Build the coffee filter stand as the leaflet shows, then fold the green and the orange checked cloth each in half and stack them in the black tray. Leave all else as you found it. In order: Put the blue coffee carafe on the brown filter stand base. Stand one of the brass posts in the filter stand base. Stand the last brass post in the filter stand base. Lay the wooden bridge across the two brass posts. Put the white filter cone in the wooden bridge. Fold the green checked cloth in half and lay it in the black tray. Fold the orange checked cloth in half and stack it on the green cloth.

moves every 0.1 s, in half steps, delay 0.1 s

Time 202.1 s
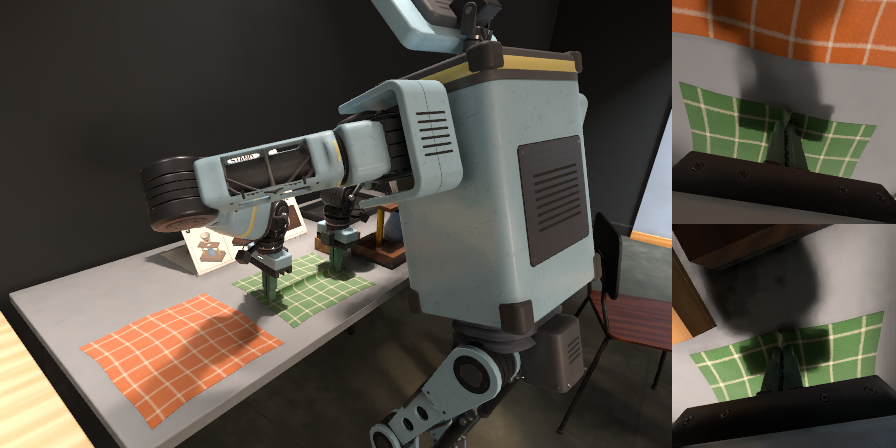C521 R504628508500600501570500428002e550530553 L464628469499600501430499571002e442542401

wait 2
R499482502 L501482496
R499454502 L501456496
R499424502 L498426499
R502408501 L500408500
R503398499 L500398500
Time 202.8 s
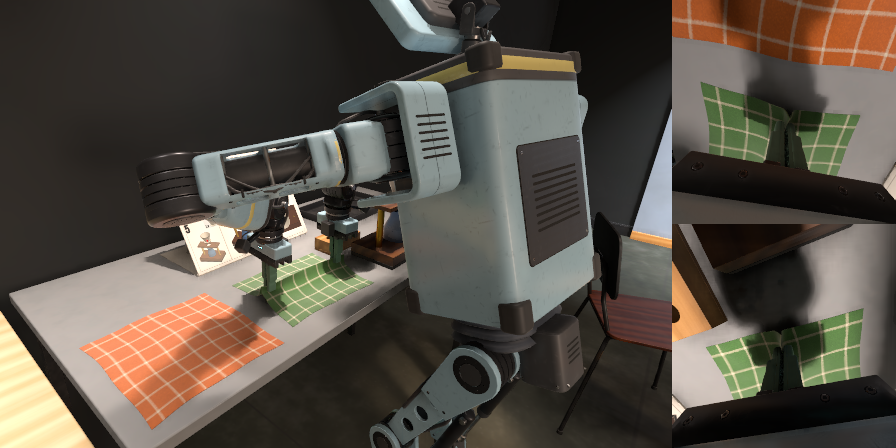C521 R504619509500600501570501428002e551524555 L464619468499600501430499571002e442539399

R502398501 L500398500
R498398506 L498398506
R492402516e522444510 L493402514
R484420539498498499500e524458515 L485420537e486474535
R475440561 L478438558498498499500
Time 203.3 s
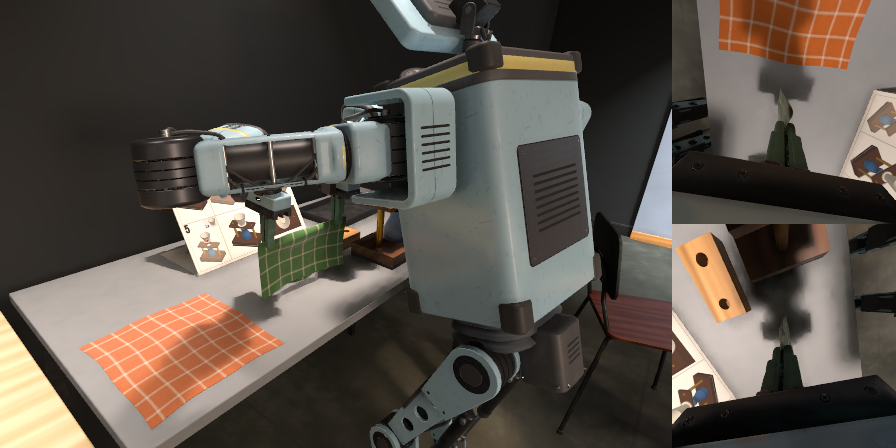C521 R503591510500600501570501428002e557508558 L463591470499600501430499571002e442531396

R476466564500498500500 L477464560
R479486554 L482486553
R480496550500498500500 L484498547500498500500
R484498558 L485498554
R492500578500498500500 L496498573500496500500
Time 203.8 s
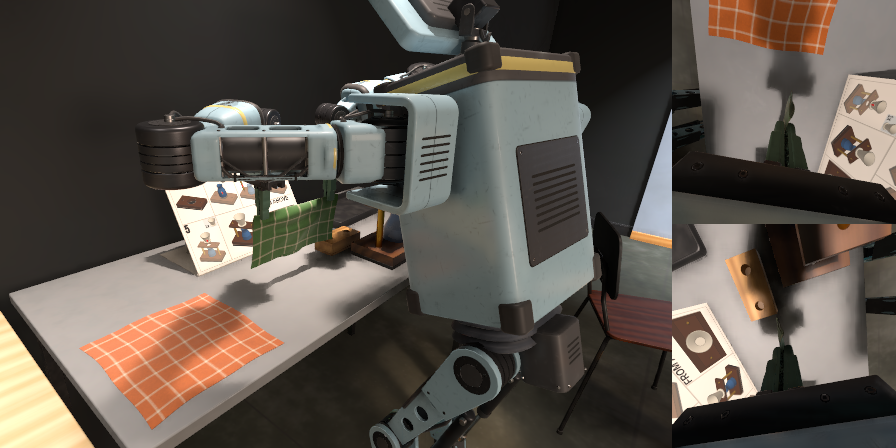C521 R497582525500600500571500430002e562506563 L458582484500600500429500570002e438528410

R503500596500496500500 L507498589500496500500
R522498601501496498500 L527500594500496500500
R538498598501496498500 L544498592
R547498590e562494541 L553498584500498500500e513494598
R550498583500496500500 L555498578500496500500
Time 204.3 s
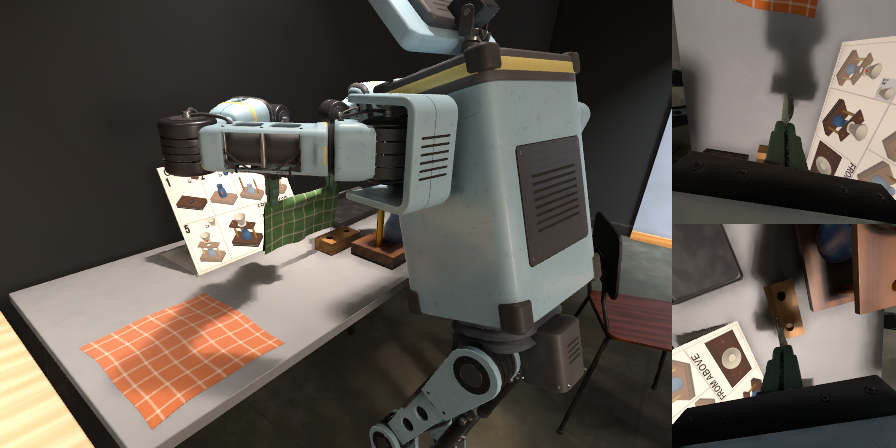C521 R501582549500600500573500432002e572508572 L462581507500600499427501568002e438529435

R543496566 L547498561
R531502545 L532500541
R514500522 L514500520
R504500506 L504500506
R500500500
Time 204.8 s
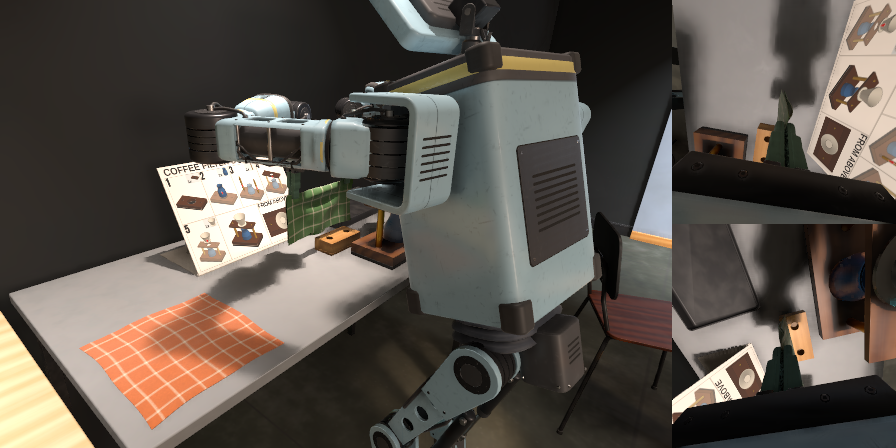C521 R510581565500600499575499433002e584508578 L473581521500600499426501567002e442529452

hold
hold
L498500499500498500500
hold
L500500500500500500500 B502497500
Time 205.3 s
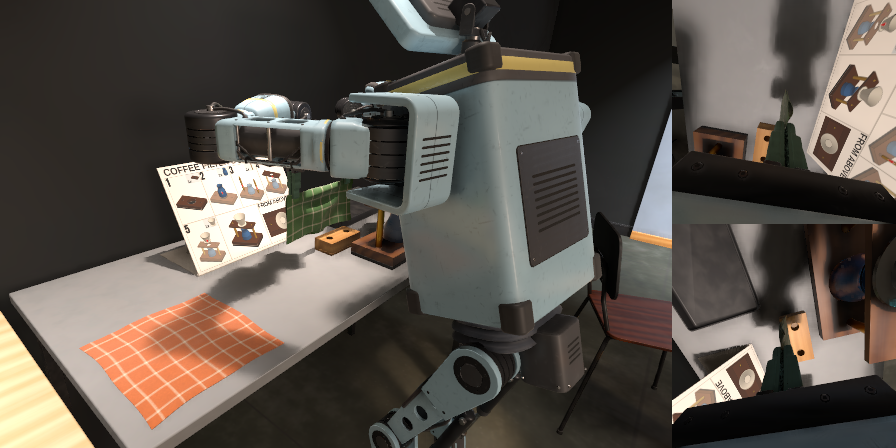C521 R510581565500600500575499433002e584508578 L473581522500600499425501566002e442529452

B505492500
B508486500
B511480500
B513475499
B515472499
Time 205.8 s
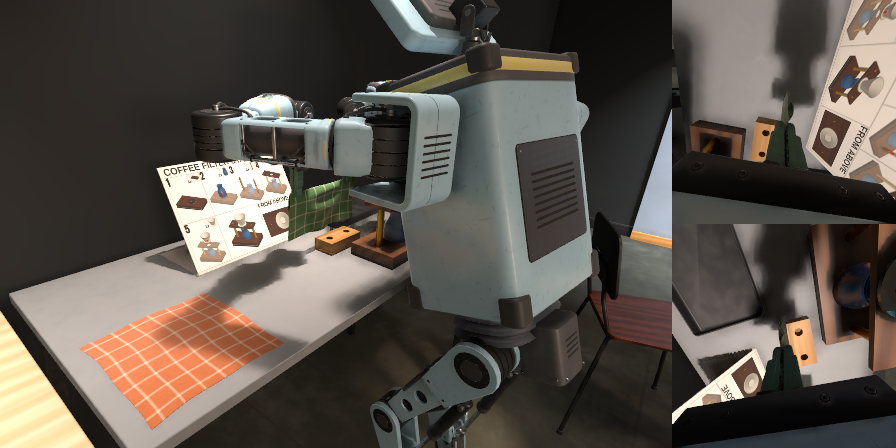C521 R512581570501600500575499433002e586508584 L475581527501600500425501566002e444529458

L500500500 B518468499
B519466500
B519465500
B519465499
B519465499
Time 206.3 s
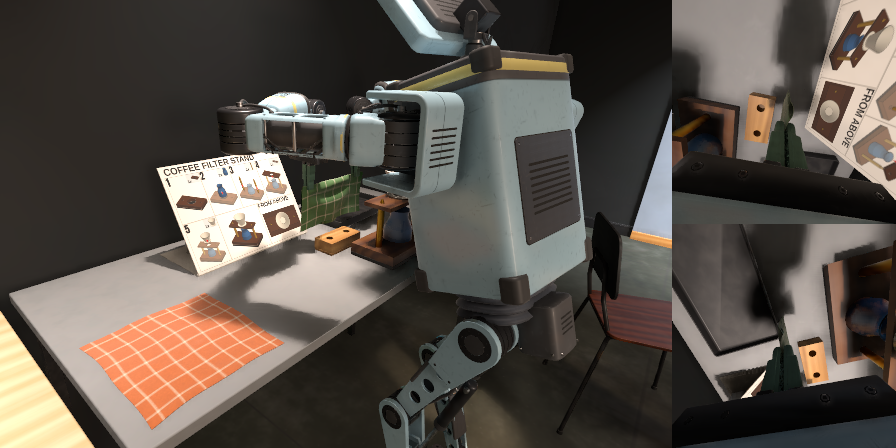C521 R520581589500600500574499433002e594508603 L483581546501600499425501567002e451529476

B519467499
B517470500
B515474500
B512478500
B509483499
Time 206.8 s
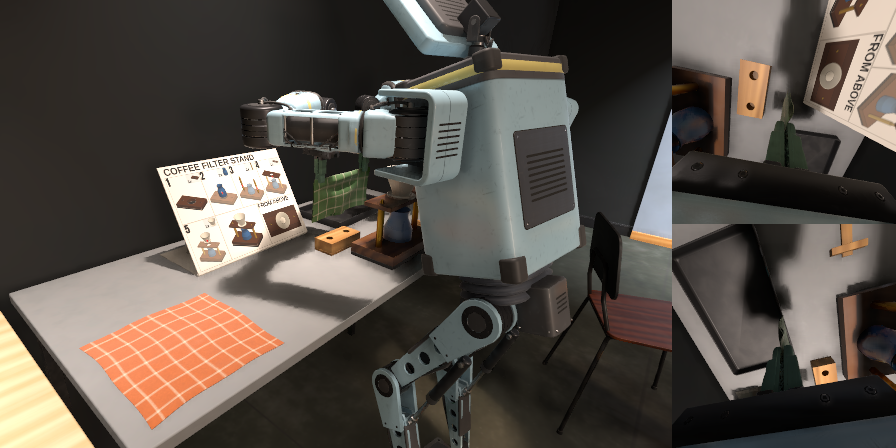C521 R528581608500600499574499433002e601508621 L490581565500600499426501567002e459529495

B506488499
B503494500
hold
hold
hold
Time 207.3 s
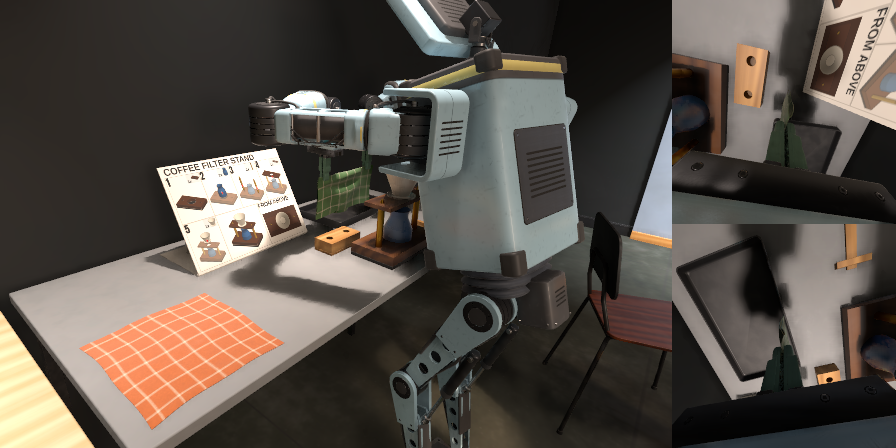C521 R530581614500600499574499433002e604508627 L493581571500600499426501567002e461529501

hold
hold
hold
hold
R502500501 L502500501
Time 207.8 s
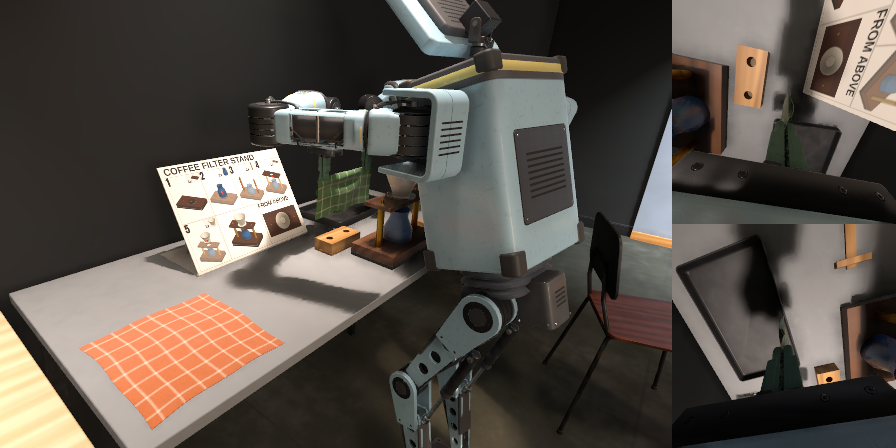C521 R530581613500600500574499433002e604508627 L493581571501600499426501567002e461529501

R515502512503500503500 L517502512503500503500
R529504527507498509500 L529504525506498508500
R528506548511498512500 L532506543510498514500
R516508563512498515500 L522506558513498517500
R495508575515498518500 L499508570515498518500
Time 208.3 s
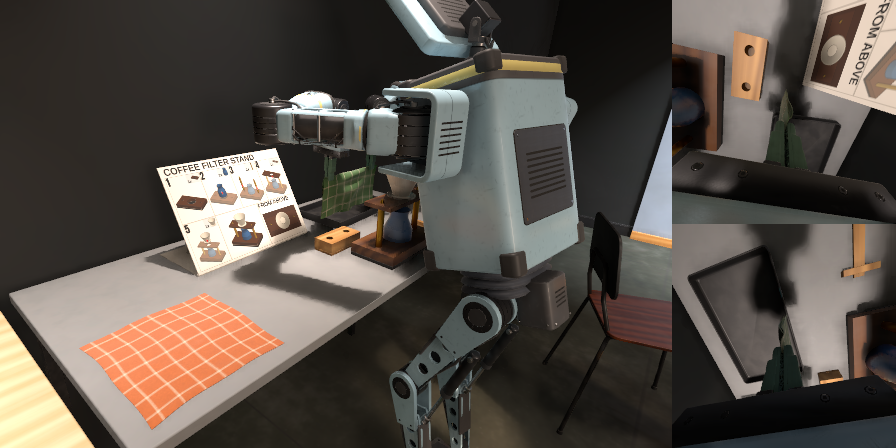C521 R534582619495600504575507434002e611508630 L497582576495600504425494566002e463529506

R476508581516498520500 L480508576517496519500
R465508583516498520500 L471506579517496519500
R464508585517496519500e503512503 L467506582516498520500
R464506587517496519500 L465508583516498520500
R463506589516498520500 L465508583518498521500
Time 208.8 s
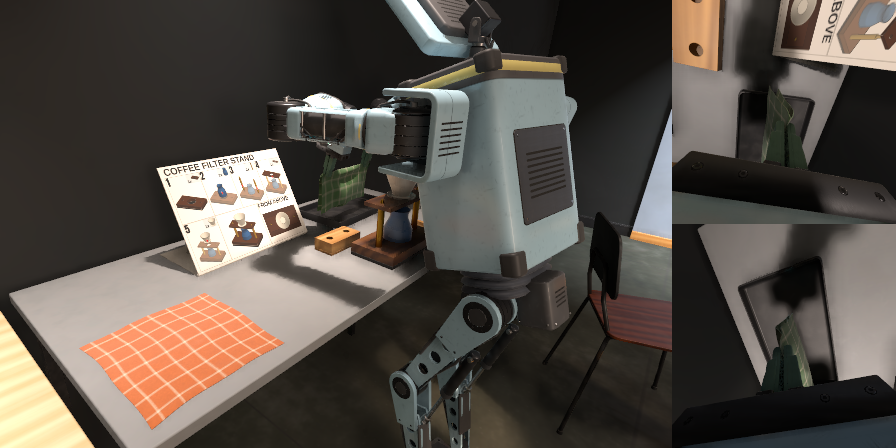C521 R529584640478596518573528438002e616511632 L493584596478596517426472562002e470529519

R465508583516498520500 L467508577517498519500
R467506576515498518500 L471508572515498518500
R473504560512498513500 L477506555512498513500
R480502544509500510500 L482504538507498509500
R490500522 L489502519504498506500
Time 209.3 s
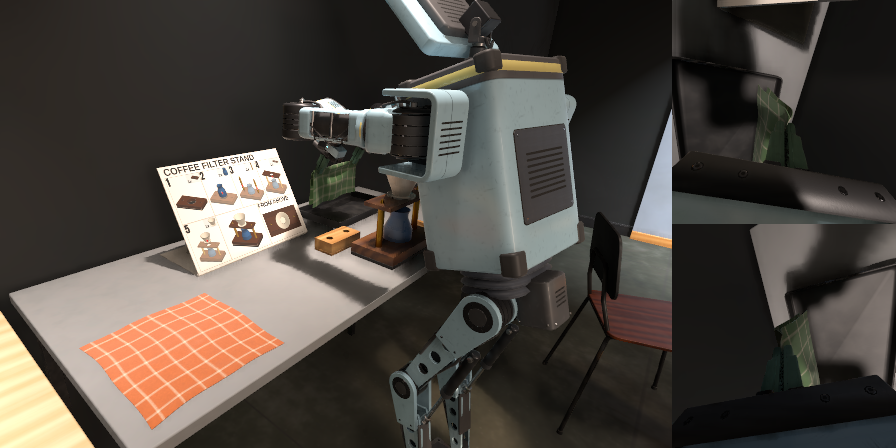C521 R520586661463588529569547445002e614518633 L486586616463588529431453555002e478530529

hold
hold
hold
hold
hold
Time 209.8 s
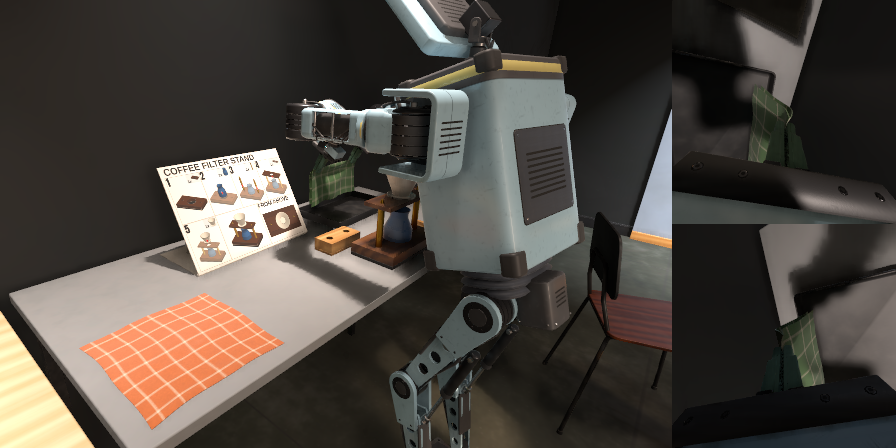C521 R519586664461587531568550446002e613518632 L484586619460587531432450554002e479531531

R500500500
hold
hold
R497520501 L496520501500502500500
R496540501 L493538502
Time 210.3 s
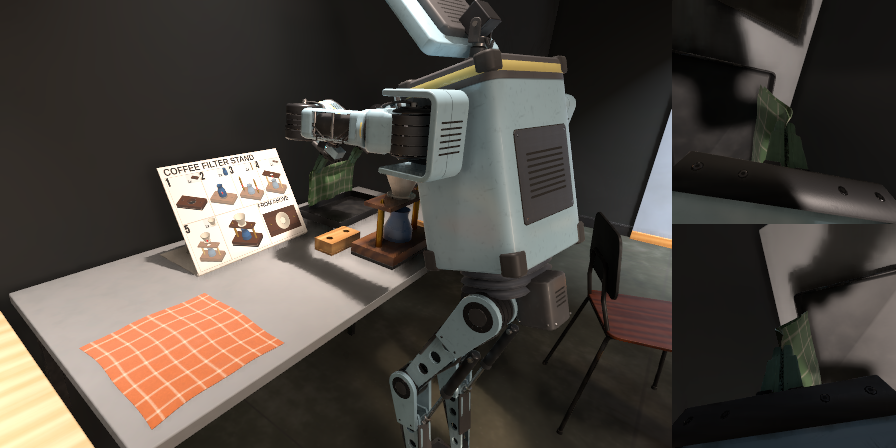C521 R519586664461587531568550446002e613518632 L484586619460587530432450554002e479531530

R501546498500502500500 L498546499
R508540494e502510501 L506540494
R520544486 L518544485
R528546480 L526546479
R534548476 L534550474
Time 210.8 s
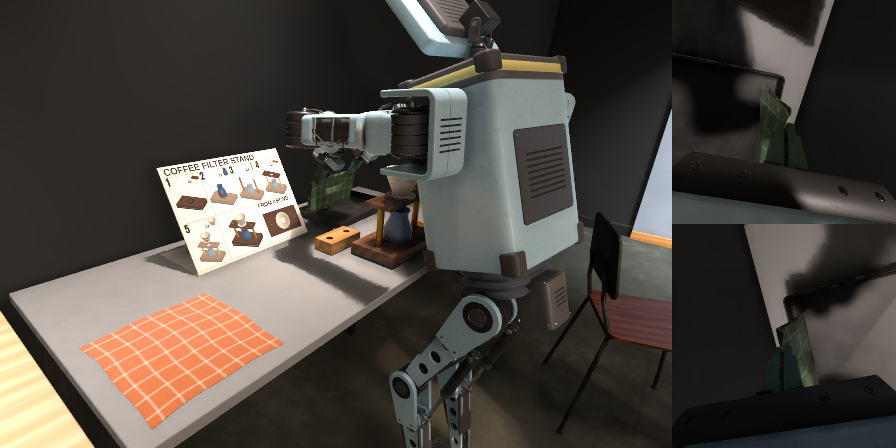C521 R520598662461587531567550445002e613523633 L485597618461587531432450554002e479537530

R537548473 L535548472
R540548471 L538546471
R540546471 L538546471
R538546471 L538546469e505518498
R540548471 L538546469
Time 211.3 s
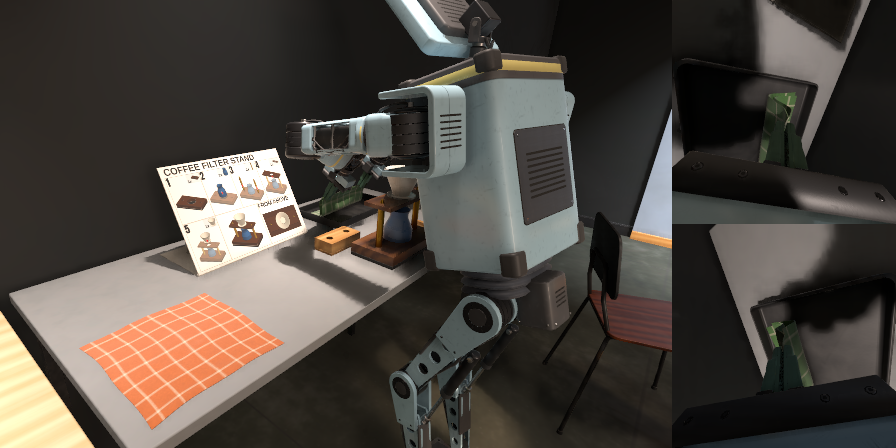C521 R530610655461587531567550445002e620527635 L495610610461587531432450554002e480544528

R540546471 L538546469
R538548471 L538548471
R531538477 L532538475
R526530481 L524530481
R514516490 L512518489
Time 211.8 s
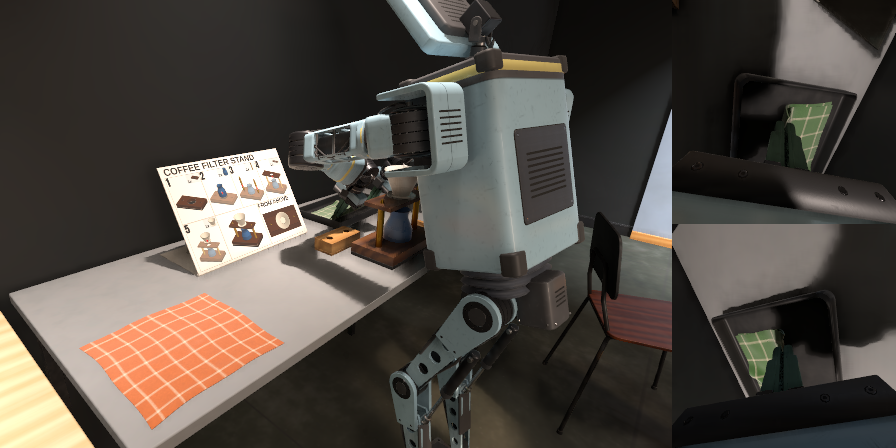C521 R540623647461587531567550445002e627534635 L505622602461587531433450554002e482550528

R505506498 L503506497
hold
hold
R500500500502500501522 L500500500500500500522
R500498500e496494501 L500498500
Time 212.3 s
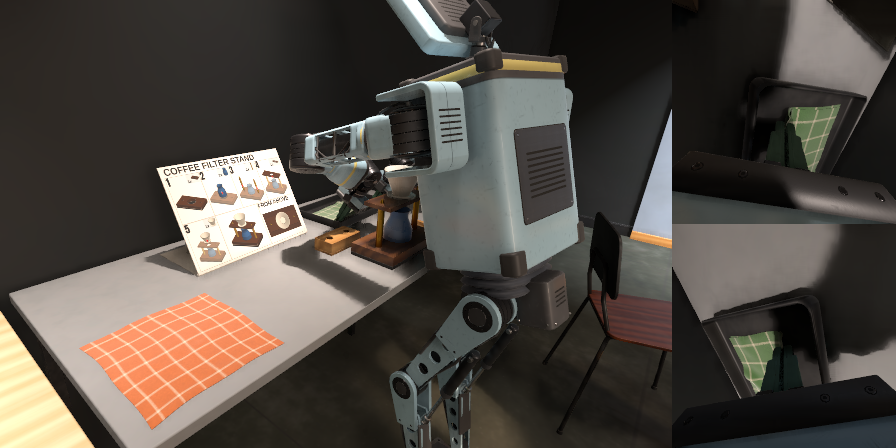C521 R542625646461587531567550445003e628535635 L507625601461587531433450554002e482552528

R500498500500500500500
hold
hold
hold
R503488497 L503490497
R512470489 L511474491
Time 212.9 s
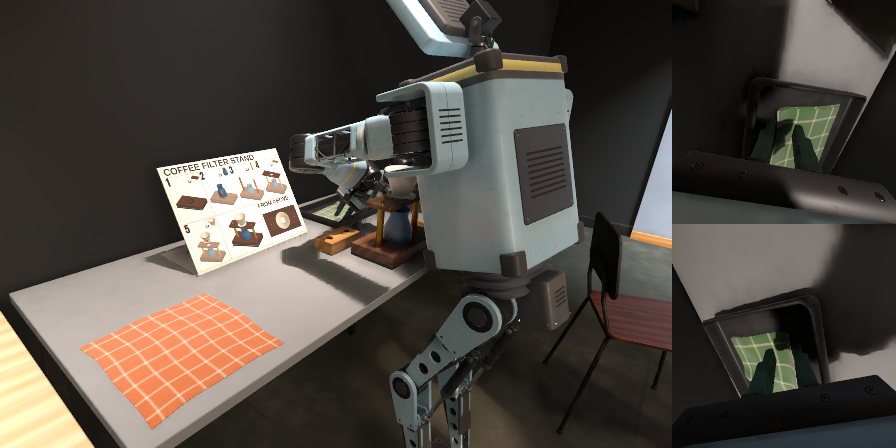C521 R542625646461586531567550445024e628534635 L507624601461587531432450554024e482552528

R520456484 L516458484
R524450481 L518446479
R517454482498502499500 L503440478496506499500
R502464482497506497500 L477440481491514495500
R486462472491510495500 L453442482486520493500
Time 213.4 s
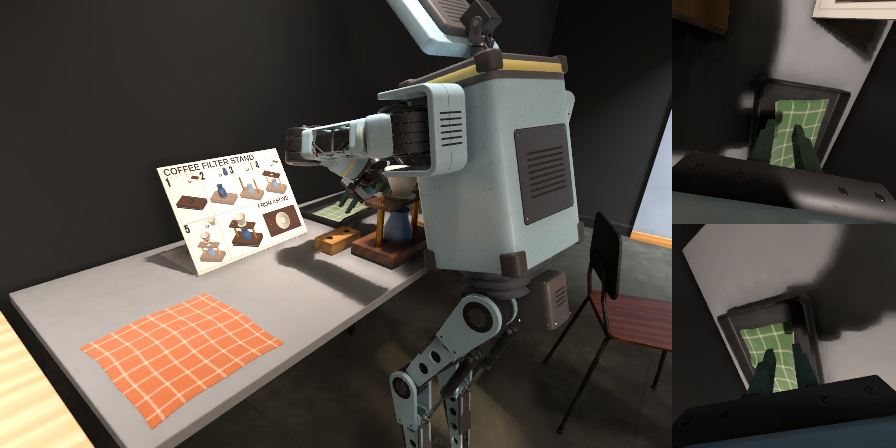C521 R546614642461586531566550445024e634528636 L510612597462587531433450556024e479546527

R472450459487516494500e459464496 L443438482484522490500
R464438445486520491500 L441434482484522490500
R460432438485522488500 L439434481486522491500
R460428433484524490500 L439432481486524491500
R460428433484526490500 L439432481484524490500
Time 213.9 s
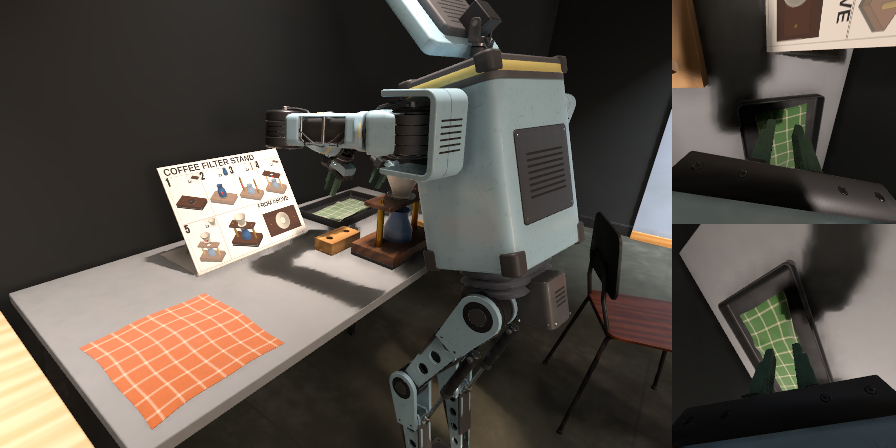C521 R539599630471592527560539430024e624519635 L495595592474593526443464574024e467533514

R459428435484526490500 L439432481484522492500
R457428434482524490500 L439434481484522492500
R458426432482524490500e436462469 L437434480484524490500
R460428433484524490500e435458463 L438434478486524491500
R458428432484524490500 L438432478486522493500
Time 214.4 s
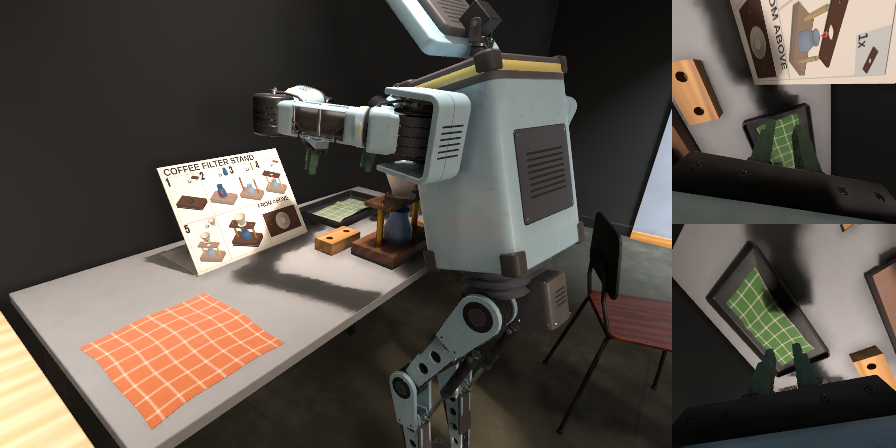C521 R528579612486597518543522413024e607510629 L479577586488598516459481589024e462523504

R458426432484524490500 L440430479486522493500
R461430436482524490500 L441438480484522492500
R460430438484522490500 L445440481486522493500
R467442448488518492500 L457450485489518494500
R476458460491514495500 L466464488491512495500
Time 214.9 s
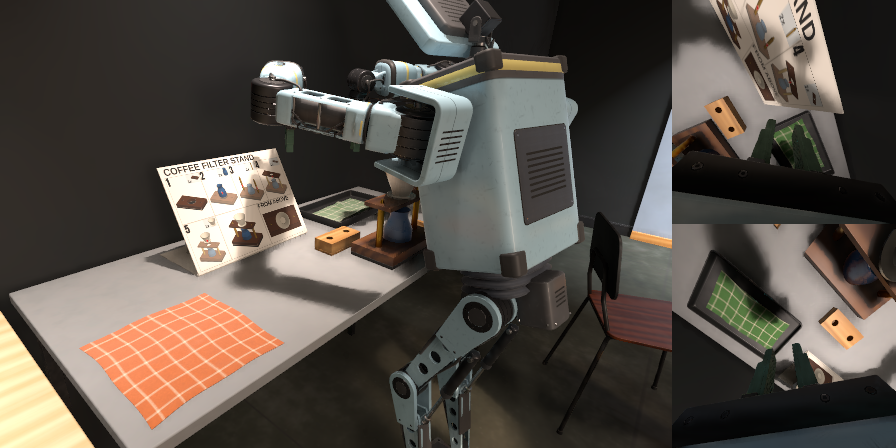C521 R517560594498600505523505403024e591501617 L462559581497600504478496597024e463515503

R485474476494508498500 L479476495494508498500
R493490491496504499500 L492490499
hold
R500502500500500500500
hold
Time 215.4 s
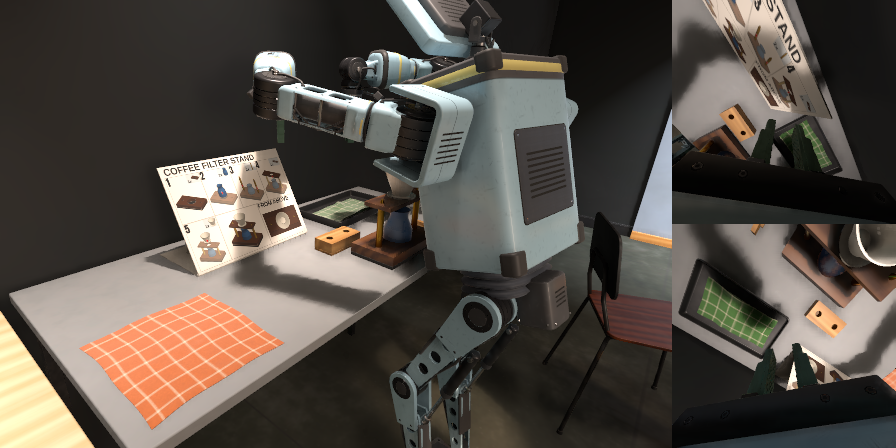C521 R513553588501600500516500401024e586500613 L457553579500600500484500599024e464513504

hold
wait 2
L501502498
hold
L500500500
hold
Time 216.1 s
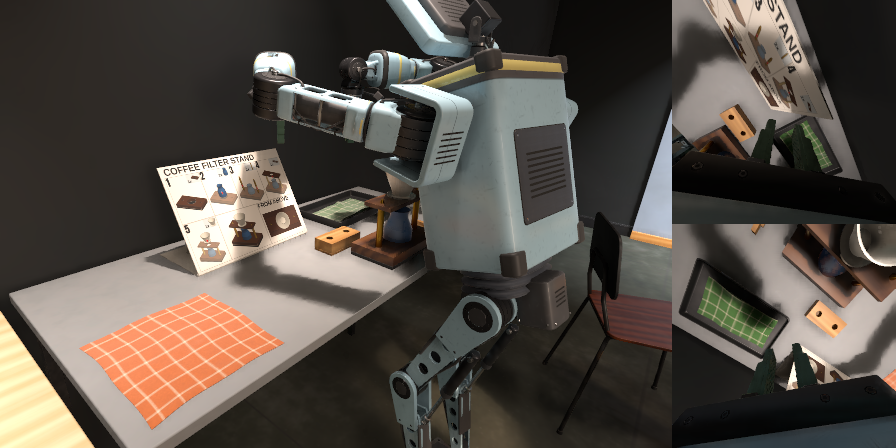C521 R513553588501600500516500401024e586500613 L457554579500600500484500599024e463513504

hold
B500502503
B500506508
B501510513
B501514518
R498500499 B502518524
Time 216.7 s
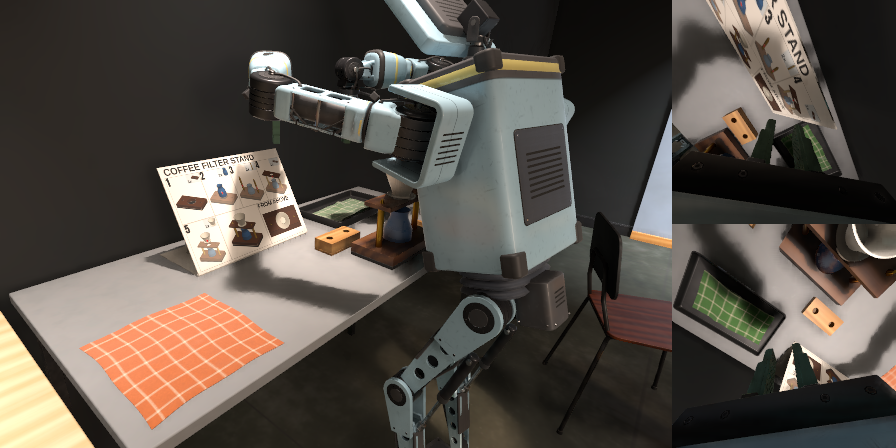C521 R508553584500600500519500402024e582500611 L453553574500600500481500598024e462513500

B502522529
B502525533
B502528536
B502531540
B501533543
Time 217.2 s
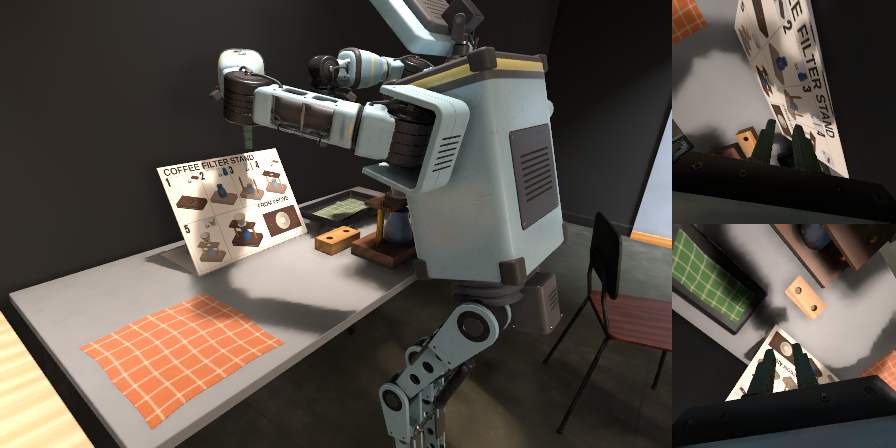C521 R489553566500600500531500405024e560500602 L435554548500600500470500595024e453513477

B501535546
B502536548
B502538550
B502538550
B502538551
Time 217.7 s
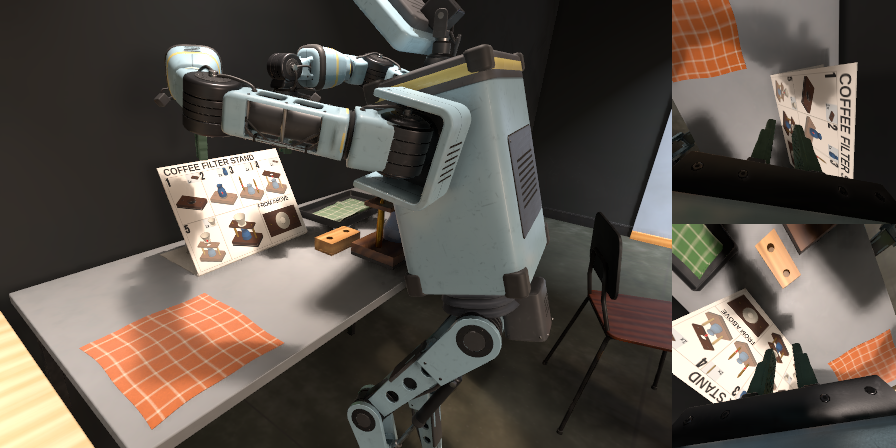C521 R464553533501600500547500412024e529500582 L415554506500600500453500588024e445513441

B502538550
B502537549
B502536548
B502534545
B502532542
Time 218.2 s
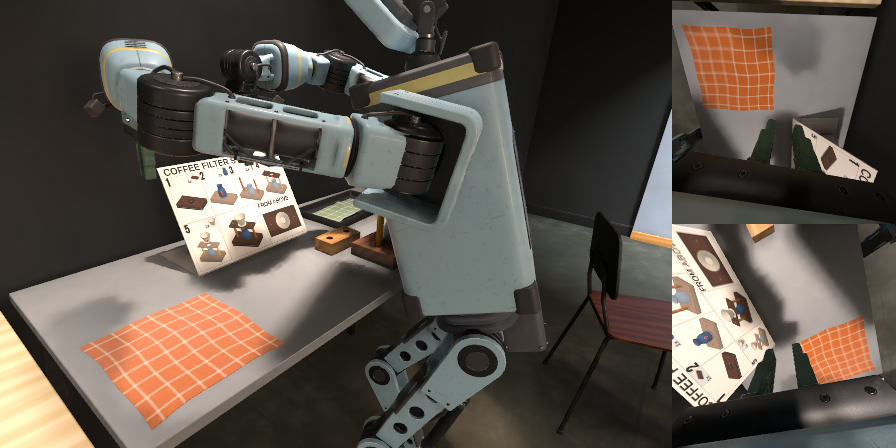C521 R445553495501600500563500422024e499500555 L402554460500600500437500578024e444513401

B502529539
B502526535
B501524531
B501521527
B501516522
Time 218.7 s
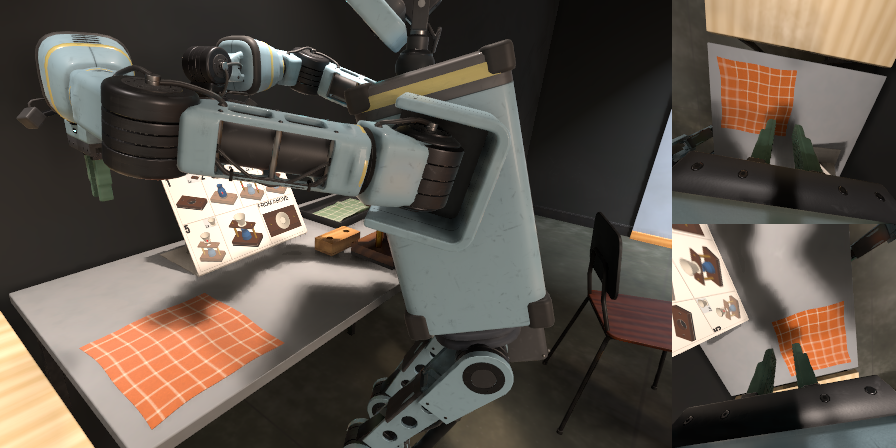C521 R436553466500600501573500432024e481500531 L398554425500600500427500569024e448513371

B501512516
B501508510
B501504505
hold
hold
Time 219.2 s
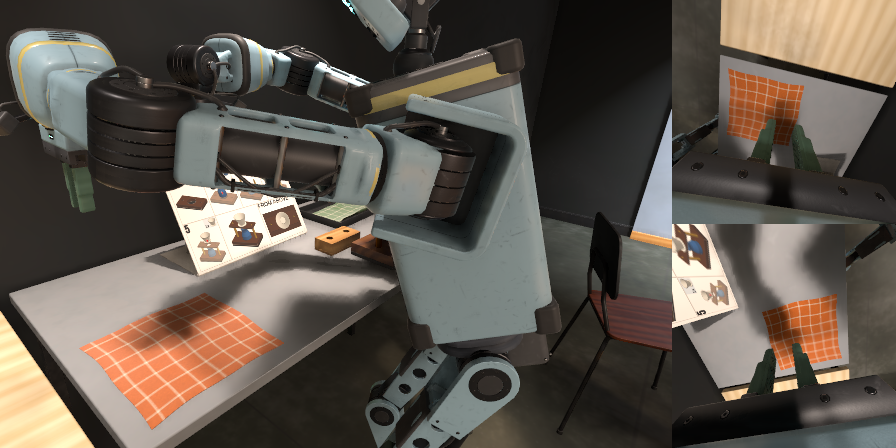C521 R434553456500600501576500435024e475500522 L398554413500600500424500565024e451513359

hold
hold
hold
R503520497500500500520 L503520497500500500520
R508544494 L509544493
